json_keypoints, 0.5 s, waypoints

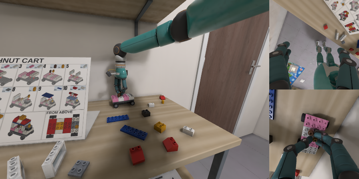R 597 -388 74, 4 0 -100, 99 -9 4, 4, tips 0 -12 145, 12 8 146, -12 10 147. L 456 221 341, 0 0 -100, 0 -100 0, 126, tips 0 75 145, 12 -74 147, -12 -74 147. Base. Head -46 15. Camera 170 -67 237, 67 -69 -26, -72 -70 0
{"right": {"points": [591.3, -387.1, 193.5, 584.7, -386.4, 73.1, 608.4, -388.6, 74.2], "thumb": [0.0, -11.5, 145.0], "index": [11.5, 8.3, 146.4], "middle": [-11.5, 10.4, 146.9]}, "left": {"points": [455.6, 221.0, 461.2, 456.1, 147.7, 341.3, 455.6, 293.8, 341.0], "thumb": [0.0, 75.1, 145.4], "index": [11.5, -74.0, 146.6], "middle": [-11.5, -74.1, 146.5]}, "base": [0.0, 0.0, 0.000], "head": [-0.801, 0.268]}

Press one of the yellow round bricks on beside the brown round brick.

{"right": {"points": [591.7, -387.2, 192.9, 581.4, -386.2, 72.4, 611.6, -388.9, 73.6], "thumb": [0.0, -15.4, 145.3], "index": [11.5, 12.1, 146.6], "middle": [-11.5, 14.3, 147.1]}, "left": {"points": [456.1, 220.2, 461.9, 456.2, 147.1, 342.0, 455.9, 293.2, 341.9]}, "base": [-0.2, -0.1, 0.000], "head": [-0.799, 0.269]}
